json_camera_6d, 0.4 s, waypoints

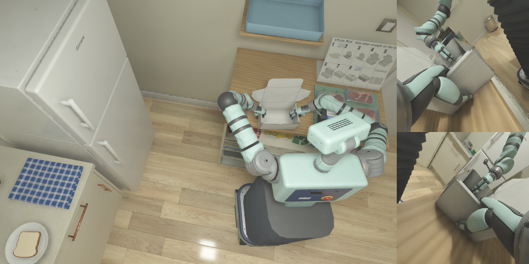R 584 -87 1540, -9 44 89, -100 -4 -9, 4, tips 14 38 103, 18 54 105, 4 55 104. L 369 -87 1540, 13 44 89, -99 6 12, 4, tips 13 -28 104, 18 -44 105, 3 -45 105. Base. Camera 2250, -1 -44 -90
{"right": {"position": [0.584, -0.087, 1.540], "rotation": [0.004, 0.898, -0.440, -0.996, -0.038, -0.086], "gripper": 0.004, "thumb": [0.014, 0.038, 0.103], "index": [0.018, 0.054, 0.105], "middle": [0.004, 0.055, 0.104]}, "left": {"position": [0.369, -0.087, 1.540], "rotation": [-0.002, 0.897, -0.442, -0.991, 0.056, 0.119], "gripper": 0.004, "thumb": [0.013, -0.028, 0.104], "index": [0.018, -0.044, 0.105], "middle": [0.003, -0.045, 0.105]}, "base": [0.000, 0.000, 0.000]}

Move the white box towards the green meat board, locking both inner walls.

{"right": {"position": [0.583, -0.086, 1.540], "rotation": [0.004, 0.898, -0.440, -0.995, -0.038, -0.087], "gripper": 0.005, "thumb": [0.013, 0.037, 0.103], "index": [0.018, 0.056, 0.105], "middle": [0.004, 0.057, 0.104]}, "left": {"position": [0.370, -0.086, 1.541], "rotation": [-0.002, 0.898, -0.440, -0.991, 0.056, 0.119], "gripper": 0.004, "thumb": [0.013, -0.027, 0.104], "index": [0.018, -0.045, 0.105], "middle": [0.004, -0.046, 0.105]}, "base": [0.000, 0.000, 0.000]}
